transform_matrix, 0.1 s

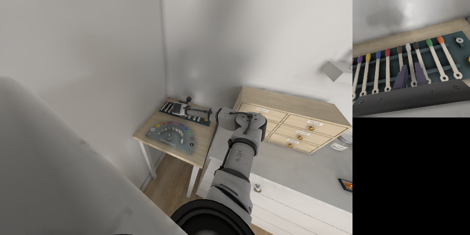R 821 355 832, 70 12 -70, 17 -98 0, 20. Camera 237 47 1414, 59 41 -70, 57 -82 0
matrix: 0.689 0.173 0.704 0.821 0.124 -0.985 0.122 0.355 0.714 0.003 -0.700 0.832; gripper: 0.020

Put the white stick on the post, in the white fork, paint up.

matrix: 0.689 0.173 0.704 0.821 0.123 -0.985 0.122 0.355 0.715 0.002 -0.700 0.831
